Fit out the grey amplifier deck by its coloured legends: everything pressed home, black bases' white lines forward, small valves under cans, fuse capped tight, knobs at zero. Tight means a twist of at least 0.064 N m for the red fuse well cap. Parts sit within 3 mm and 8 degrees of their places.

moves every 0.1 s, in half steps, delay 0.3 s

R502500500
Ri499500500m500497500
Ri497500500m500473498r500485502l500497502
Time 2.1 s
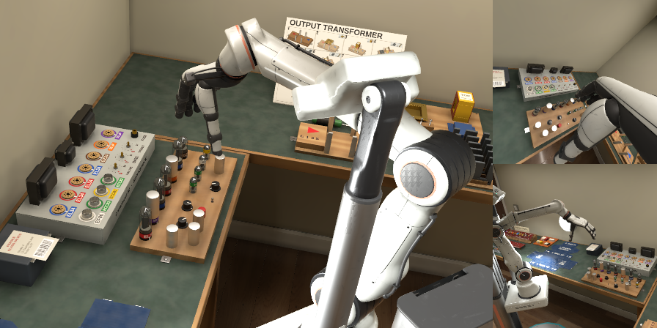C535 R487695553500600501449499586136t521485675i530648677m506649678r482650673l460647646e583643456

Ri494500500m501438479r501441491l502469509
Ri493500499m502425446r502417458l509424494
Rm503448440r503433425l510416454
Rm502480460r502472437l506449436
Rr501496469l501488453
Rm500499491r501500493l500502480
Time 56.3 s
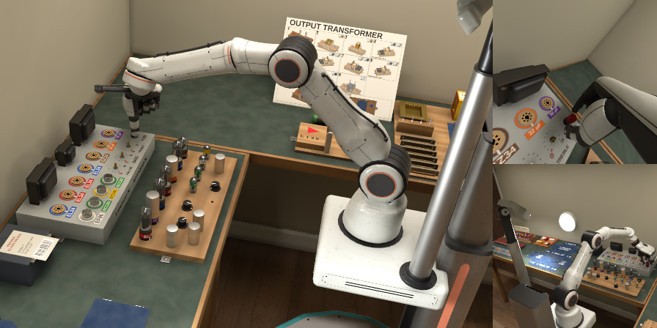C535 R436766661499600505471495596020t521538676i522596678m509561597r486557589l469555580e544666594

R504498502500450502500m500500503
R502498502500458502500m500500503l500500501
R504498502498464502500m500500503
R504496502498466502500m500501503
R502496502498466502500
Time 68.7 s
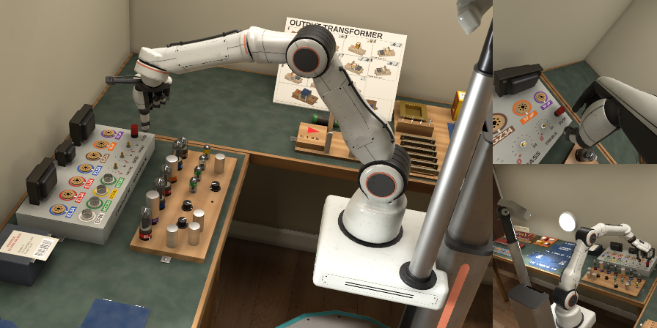C535 R445756655500600504475496597024t521535676i522598678m509561605r486557592l469555584e549661590

R526492485498454502500
R522494489498458500500
R522494489498460500500
R519494490498464502500
R517494490498468502500
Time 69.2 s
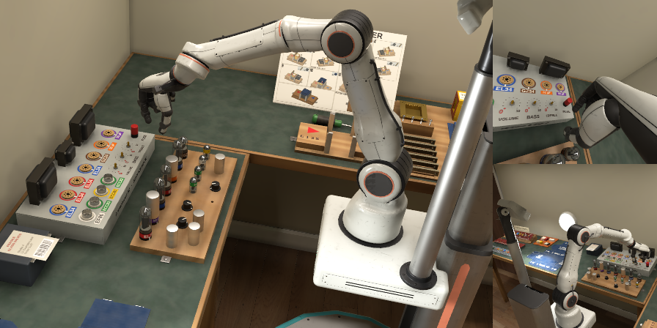C535 R453754649499600504426497567024t521535676i522598678m509561605r486557594l469555584e567650588

R517494490498468500500
R517496490496468500500
R519494490496466500500
R520494488498462500500
R520494486498462500500
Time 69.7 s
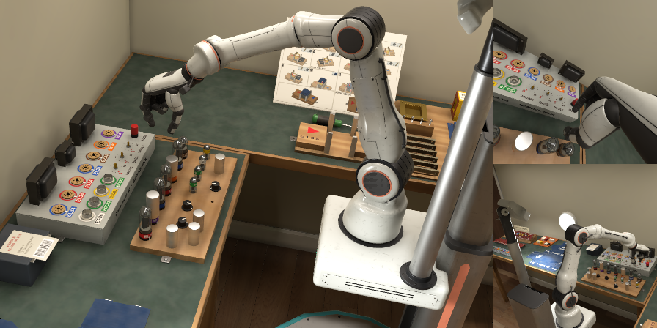C535 R458753646498600503408497539024t521535676i522598678m509561605r486557594l469555584e573647589

R520494486498462500500
R522494487496456502500
R526492483496446500500
R526492483496442500500
R528492481496444500500
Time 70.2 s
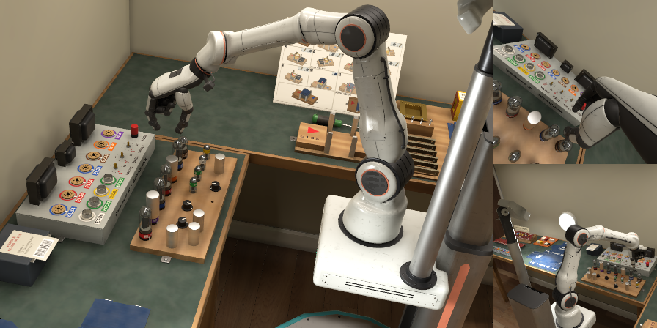C535 R463752642498600503400498505024t521535676i522598678m509561605r486557594l469555584e575647590

R526498483498448498500
R520508488498462498500
R511514493496480498500
R504508498496492500500
R502500500
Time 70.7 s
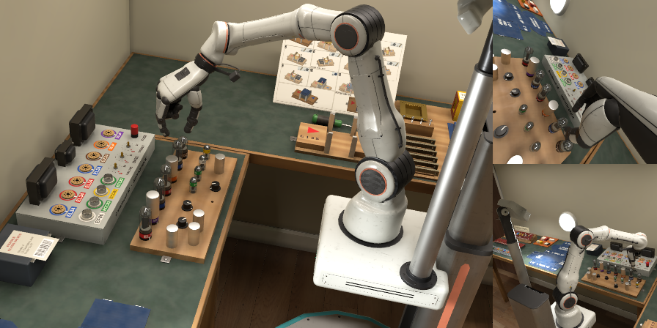C535 R470751637498600502411499455024t521535676i522598678m509561605r486557594l469555584e574649595

hold
hold
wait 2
R502512498500500498500
R502524498
R502534500
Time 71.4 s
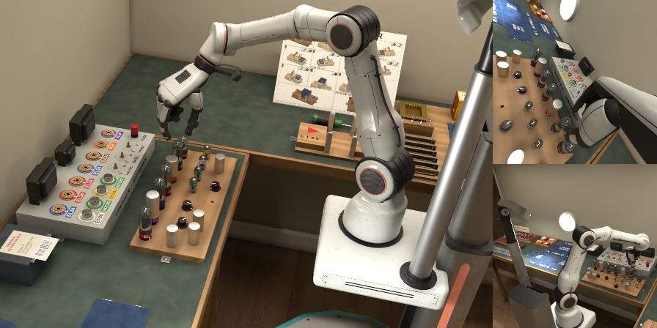C535 R470753637498600500413498450024t521535676i522598678m509561605r486557594l469555584e572650598

R502534500
R502530498
R502522498
hold
hold
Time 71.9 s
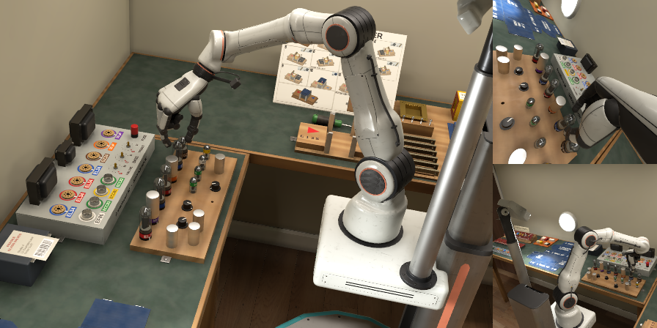C535 R470760637499600500413499450024t521535676i522598678m509561605r486557594l469555584e569652599

R502498500502500500500
hold
R502498498
Rt500502500i500498500
Rt500504500i500496500
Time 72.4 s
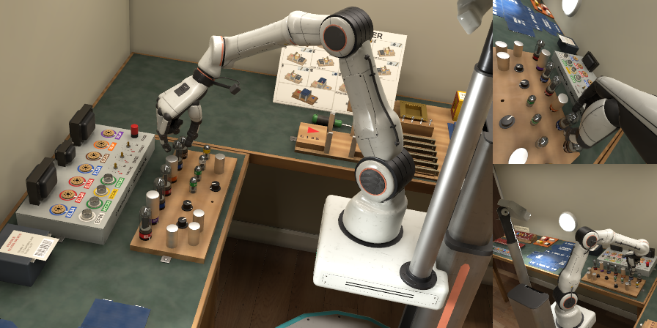C535 R470763637499600500413499450024t521535676i522598678m509561605r486557594l469555584e568652600

R500496500t500504500
Rt500504500i500496500
Rt500503500i500496500
Rt500503500i500496500
Rt500503500i500496500
Rt500504500i500496500
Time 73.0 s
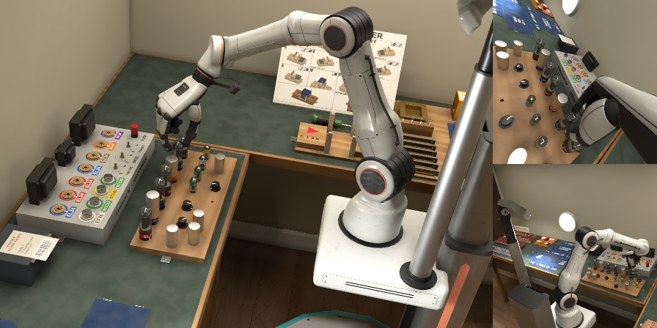C535 R470763637499600501413500450018t521539676i522595678m509561605r486557594l469555584e568652600

Rt500506498i500493498m500501499r499500499
Rt502523493i503477492m500500496r499501497l501501497
Rt504538485i507463484m500499495r500500496l501501496
Rt505542483i508459482m500500495r500500496
R502494500t504543482m500500495r500500496l501501496
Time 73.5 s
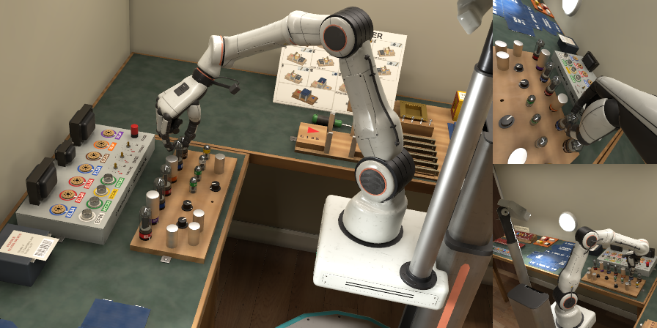C535 R470763637499600501413500450012t522542676i522590678m509562605r486557593l469555584e568652600

R502480500i508459482m500500496r500500496
R502460498t504542483m500500496r500501496l501501497
R498440496i508458481m500500496r500501496l500501497
R491424489500502500500m500500496r500501496l500501497
R475424475500504500500m500500496r500501496l500501497
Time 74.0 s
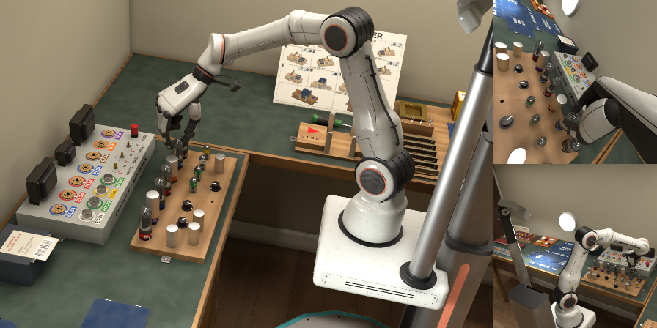C535 R470760637499600500413500450010t522545676i522589678m509562597r486557586l470557578e569652600

R459436459498506500500
R446460445498508500500m500501497r499502498l500501498
R434480434500508500500
R430496429500510500500m500502498r499502499
R428500429500510502500
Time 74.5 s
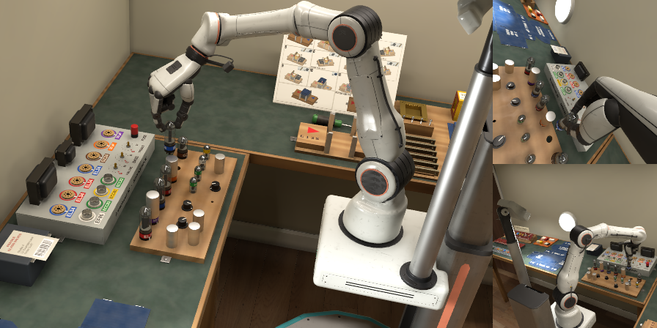C535 R463743631499600500412499453010t522544676i522589678m509562591r486558581l469559573e572649594

R430500431500510502500
R430502429500510502500
R430504431502510504500
R430502431500510504500
R428502429500510504500
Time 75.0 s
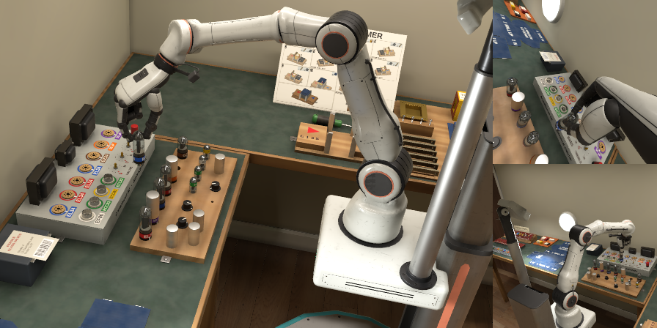C535 R443742611501600500408500462011t522545676i522589678m509564589r485560580l469559572e564651590

R428502429500512504500
R430502431500512504500
R430502431500510504500
R428504431500510502500
R430502433502510502500
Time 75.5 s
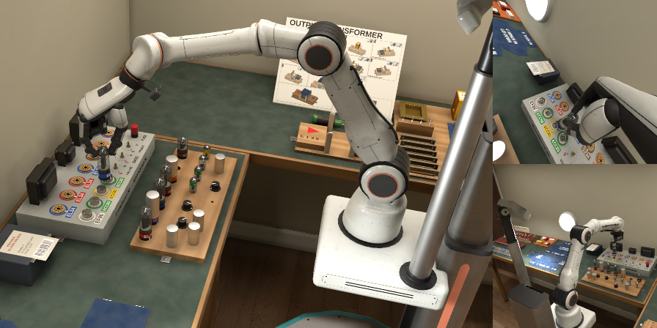C535 R423743592500600499404500471011t522544676i522589678m509564589r485560580l469559572e554656584

R437502440502508504500
R446504447500508504500
R466514468
R484520484
R496514498
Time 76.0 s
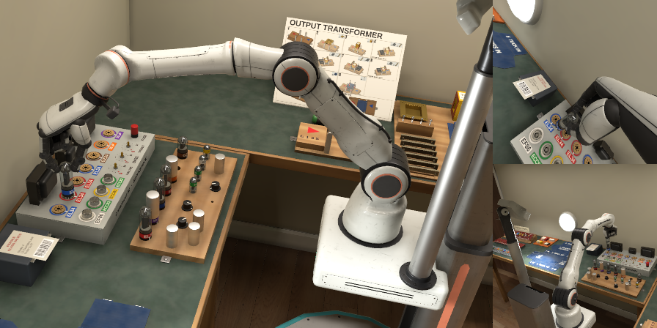C535 R404744573500600500402500480011t522545676i522589678m509564589r485560580l469559572e540667578

hold
R504498502500502502500
R504498502
hold
R502498502
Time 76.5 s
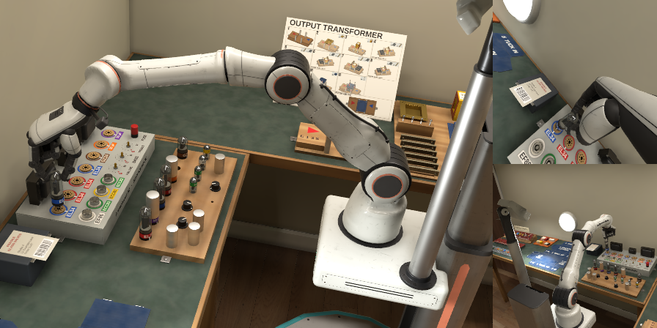C535 R400747570499600499402499482011t522545676i522589678m509564589r485560580l469559572e536671576

hold
R502498502
hold
R504498502
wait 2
R502496502
R502498502500498502500
R502500502500494502500
R504502502502494502500
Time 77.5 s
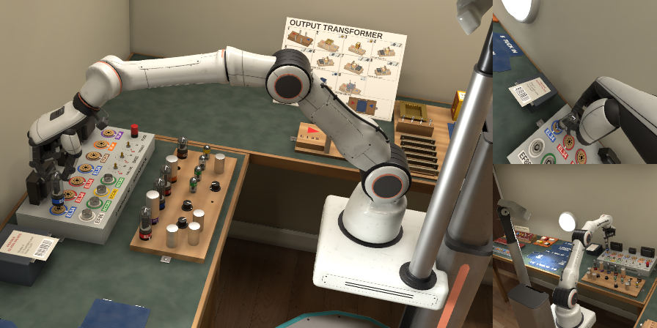C535 R400747570498600499402498482011t522545676i522589678m509564589r485560580l469559572e536671576

R504506502502496502500
R504510502500496502500
R502514502
R502512500
hold
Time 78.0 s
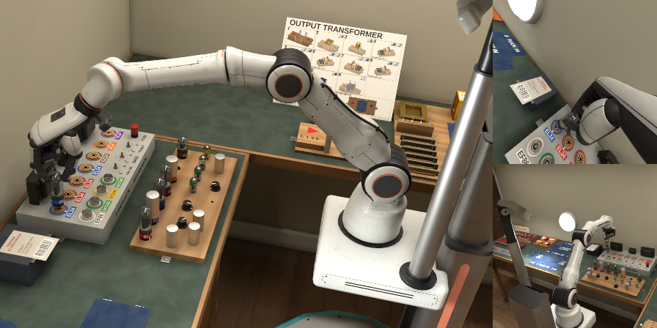C535 R400748571497600500403497478011t522545676i522589678m509564589r485560580l469559572e536670576

hold
hold
hold
R502498502500506500500
R502500502500510500500
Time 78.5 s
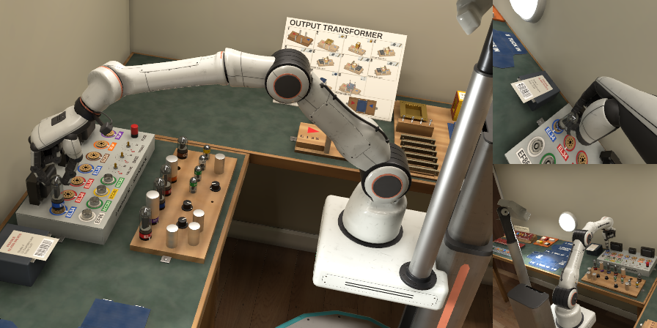C535 R400751571497600500403497477011t522544676i522589678m509564589r485560580l469559572e536671577

R504512500
R504524500
R502530502500502500500
R504536500t503541483r500501499
R504538500t505541482
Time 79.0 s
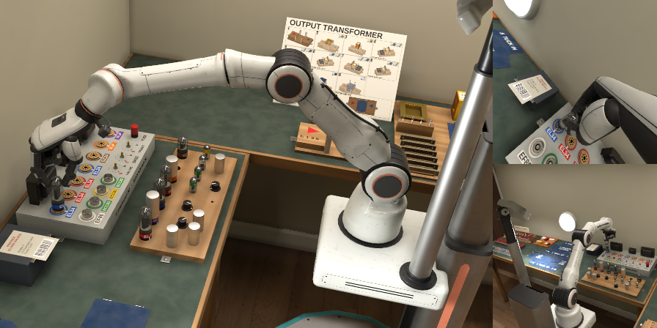C535 R400753571497600500402497482011t522545676i522589678m509564589r485560580l469559572e536671576

hold
hold
R504522500
R504508500
R504498500
R506488503
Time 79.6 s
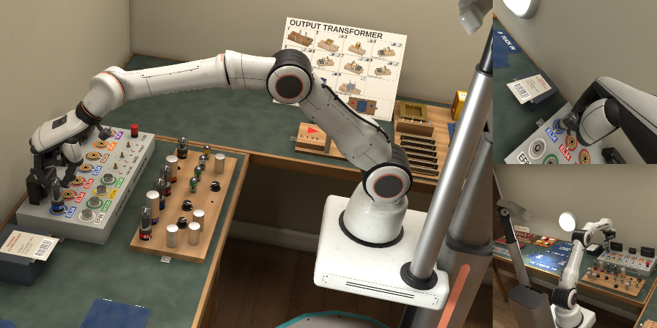C535 R400753571496600500402496483011t522545675i522590678m509564589r486561580l469559572e536671576

R506488503
hold
hold
Rt502522494i503478493
R504490500t500499500i500499500
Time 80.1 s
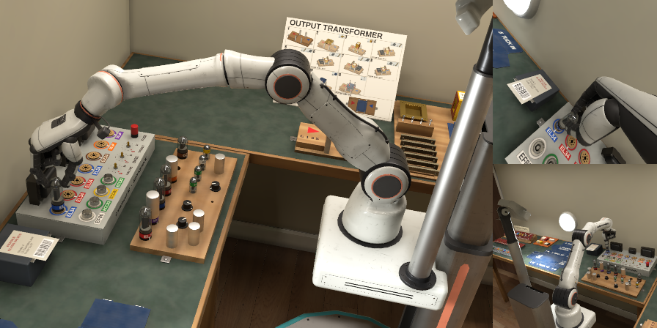C535 R400753571497600500402497483011t522545675i522590678m509564589r486561580l469559572e536671576

R504492500i500501500
R504496502t500499500
Rt500498499i500500499
Rt500497500i500501500
R502480502t500493501i500505500m500498506r500497504l501498504
R506460503i500506500m500497510r501495505l500498504
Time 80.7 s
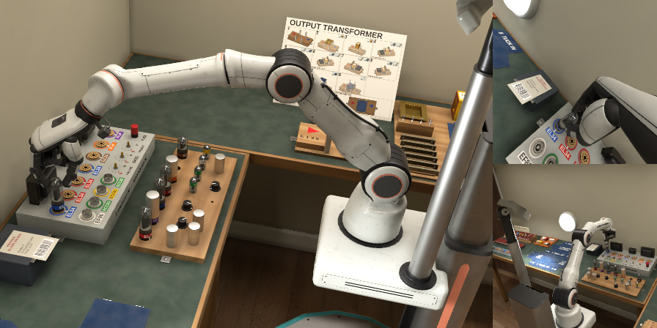C535 R400752571497600500402497483015t521543676i521593678m509564589r486561580l469559572e536670576

R523450513i500504500m500497511r500498508l501498508
R543458523i500501500m499500508r500499505l501499506
R570478539t500499500i500499500m499502505r500499504l500500504
R587502547m500500503r500500503l500500502
R596512552m500500503r500500503l500500502
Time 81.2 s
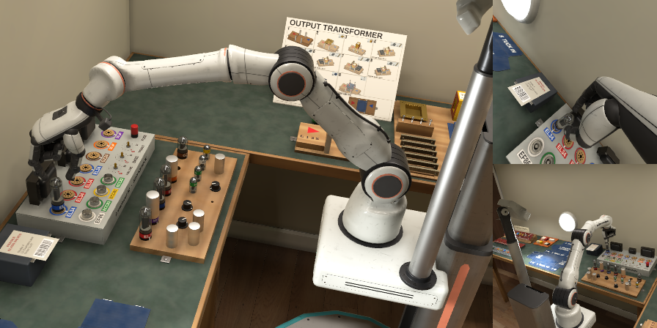C535 R402746572497600500402497483023t521536676i521599678m510561598r486557586l469557577e539668576

R594512552r500500503l501500502
R594514552500500496500r500500503
R596514552r500501502l501499501
R594512552l500499501
R594512552
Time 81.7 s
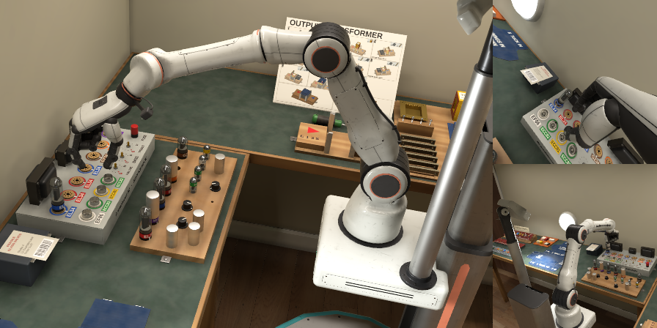C535 R427746586496600500402496483023t521535676i522599678m509561605r486556592l470556583e561651580

R596514552
R593514550500498496500
R583518546
R568522538
R542534523
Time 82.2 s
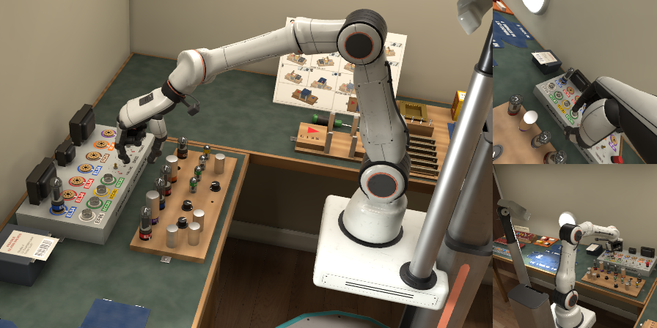C535 R450749598496600500402496483023t521535676i522599678m509561605r486557594l469555584e575645581

R515544508500500496500
R502546500
R500538498
R500520500
hold
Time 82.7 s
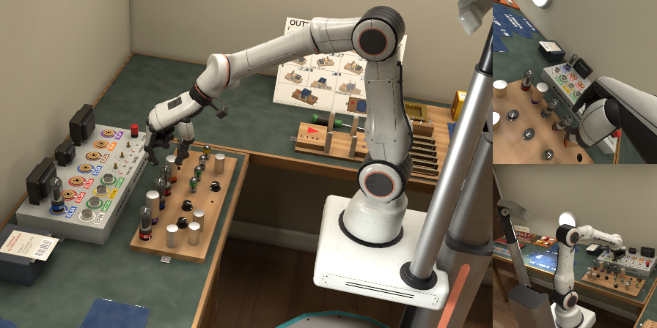C535 R465757607497600500402497483023t521535676i522599678m509561605r486557594l469555584e581644581

hold
hold
hold
hold
hold
R502498498
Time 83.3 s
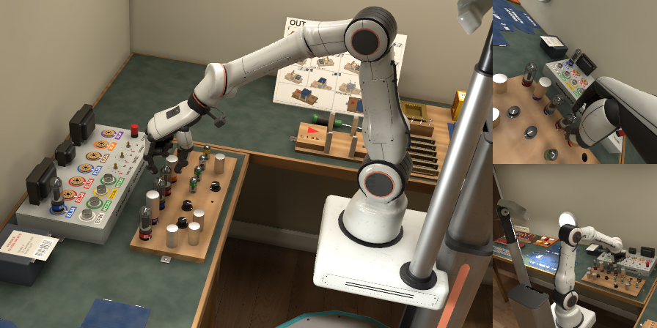C535 R465763607498600500402499482023t521535676i522599678m509561605r486557594l469555584e578644582

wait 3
R502500500t500504500i499495500
R500500500
R500500500t500504500i500494500
Rt500503500i500494500
Rt500503501i500494500
Rt500503501i501494500
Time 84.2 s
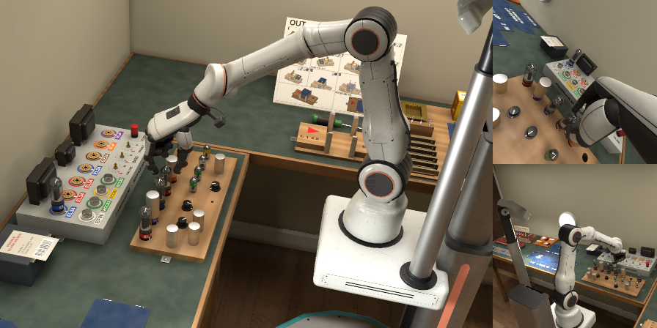C535 R465763606498600500402499482019t521538676i521596678m509561605r486557594l469555584e578644582

Rt500500499i500497499
Rt502516495i503483495m500500498r500500498l501500498
Rt503533488i505468487m500500496r500500496l501501496
R502496500t505545482i508458480m500500495r500500496
R502480500m500500495r500500496l501501496
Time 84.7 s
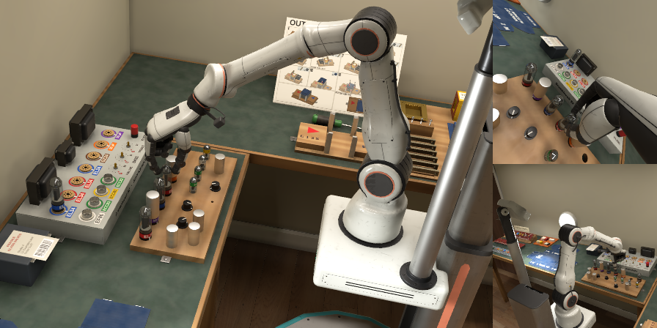C535 R465763606498600500402498482014t521540677i522590679m509561605r486557594l469555584e578644582

R500460500m500500495r500500496l501501497
R492440497i508458481m500500496r500500496l500501497
R477432491500502500500m500500496r499501496l500501497
R450442482500504500500m500500496r499501496l500501497
R426462475498506500500i508458480m500500496r500501496l500501497
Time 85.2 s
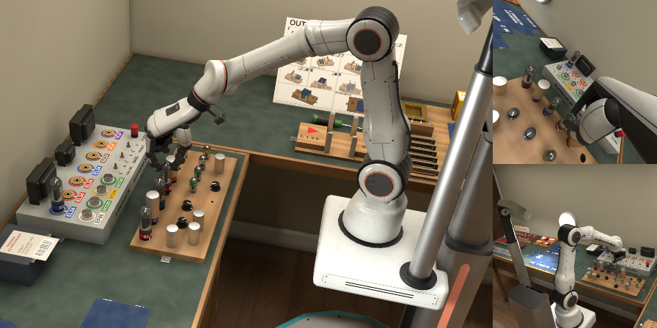C535 R464759606498600501402498482011t521543676i522587678m509562598r486557588l470557579e580644582

R413478471500506500500m500500496r500501497l500501497
R407484469500506500500
R405486466500508502500m500502498r499502498
R407486469500508502500
R409484469500506504500
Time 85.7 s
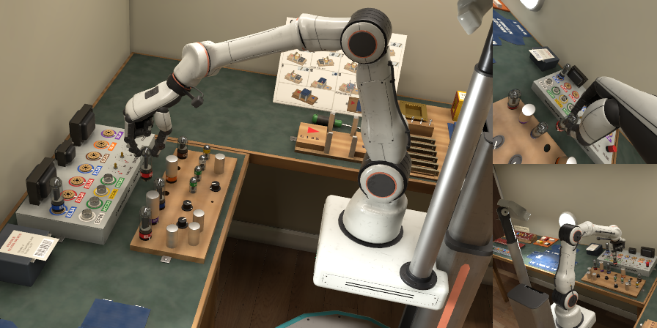C535 R449746601499600500401499486011t521543676i522588678m509562592r486558581l469559574e574646581

R409484469500506504500m500500499r500502499
R409486469502508504500
R407488469502508504500
R419500472500506504500
R438514478500504504500
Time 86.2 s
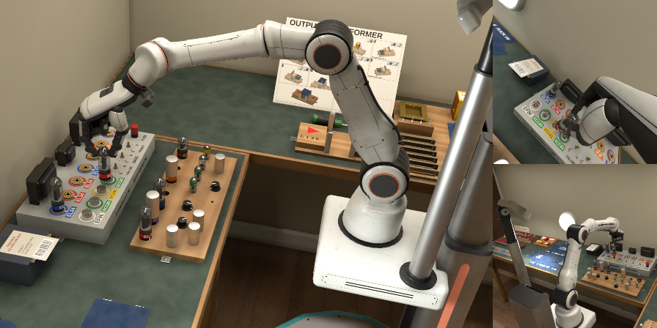C535 R423742592500600500400500493011t521543676i522588678m509564589r486560580l469559573e555655581

R465524488
R486526496
R500516502
hold
hold
